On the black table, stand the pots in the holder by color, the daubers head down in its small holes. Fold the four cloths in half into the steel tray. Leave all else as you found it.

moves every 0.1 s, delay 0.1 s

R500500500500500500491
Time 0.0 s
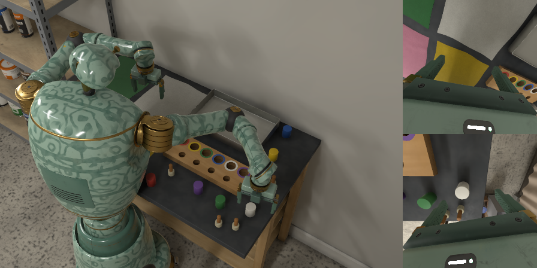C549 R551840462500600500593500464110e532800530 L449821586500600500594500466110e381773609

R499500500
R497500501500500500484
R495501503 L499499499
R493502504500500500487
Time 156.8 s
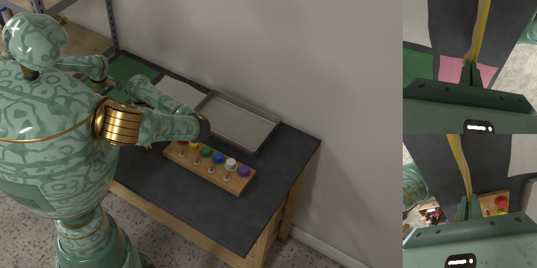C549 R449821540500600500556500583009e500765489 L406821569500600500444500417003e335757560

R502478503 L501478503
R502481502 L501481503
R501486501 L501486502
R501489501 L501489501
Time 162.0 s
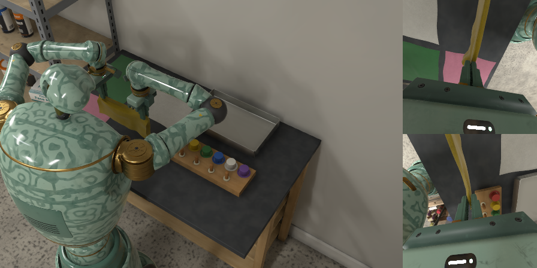C549 R450808541500600500556500583009e514770512 L407809570500600500444500417003e336766580

L500500500
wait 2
B502500496
B506499490
B510499482
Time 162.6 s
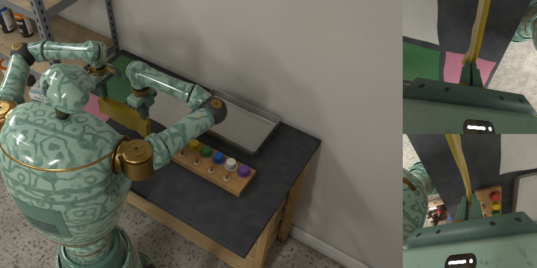C549 R450808541500600500557500582009e514770512 L408809570500600500443500418003e337766581

B513498475
B517497469
B520497464
B522497460
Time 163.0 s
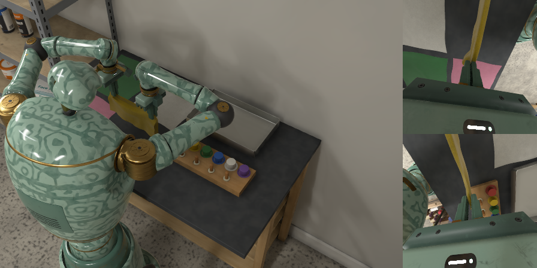C549 R459808542500600500563500578009e520770508 L419809574500600500437500422003e348766589

B523496457
B524496455
B524496455
B524496457
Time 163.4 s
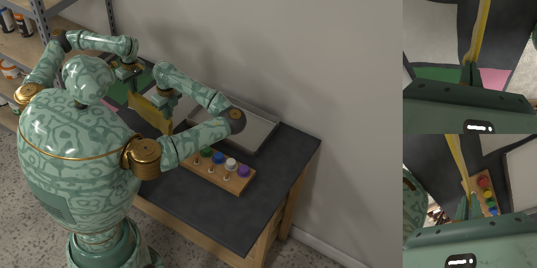C549 R474808541500600500572500569009e529770500 L438809578500600500428500431003e368766601

B522496460
B520497464
B517498469
B514498475
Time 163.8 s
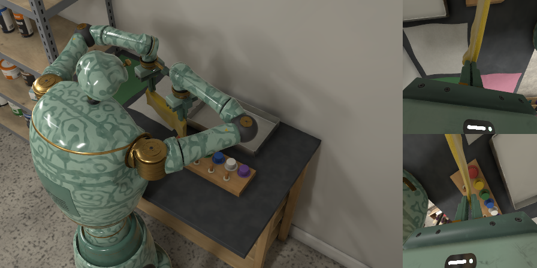C549 R487808539500600500580500561009e538770492 L456809580500600500421500439003e390766611

B510498482
B506499490
hold
hold
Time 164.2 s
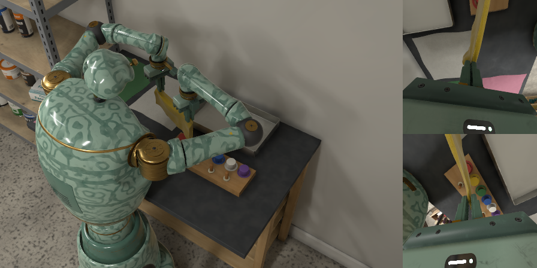C549 R493809538500600500582500557009e541770488 L463809580500600500418500443003e400766615

hold
hold
hold
hold
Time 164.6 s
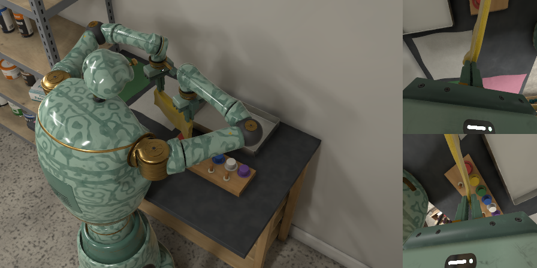C549 R492809538500600500582500557009e541770488 L463809580500600500418500443003e400766615

hold
hold
hold
hold
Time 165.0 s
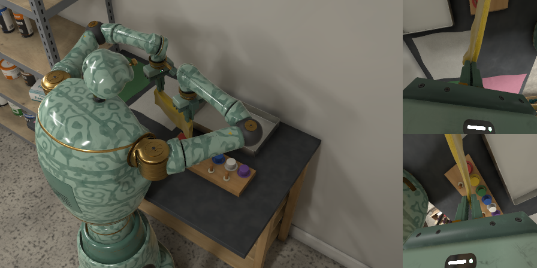C549 R492808538500600500582500557009e541770488 L463809580500600500418500443003e400766615

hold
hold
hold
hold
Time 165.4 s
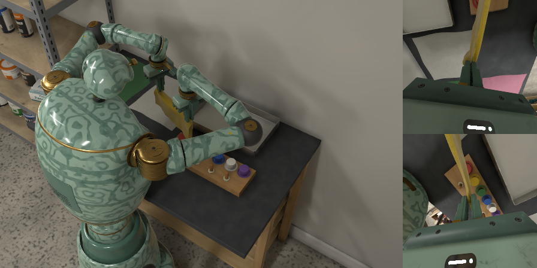C549 R492808538500600500582500557009e541770488 L463809580500600500418500443003e400766615

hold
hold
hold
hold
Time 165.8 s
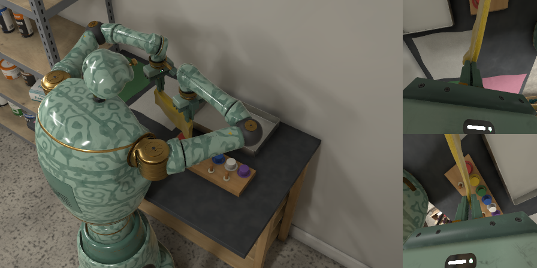C549 R492808538500600500582500557009e541770488 L463809580500600500418500443003e400766615

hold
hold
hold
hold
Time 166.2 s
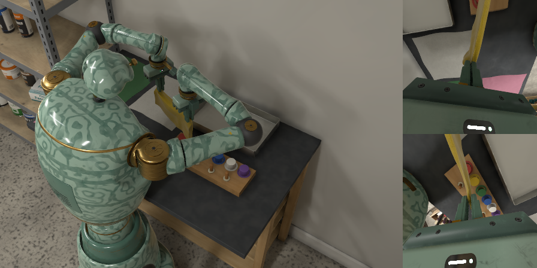C549 R492808538500600500582500557009e541770488 L463809580500600500418500443003e400766615

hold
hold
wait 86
R504499501500499499500 L503499501501499499500
R509500503501499498500 L507499502502499499500
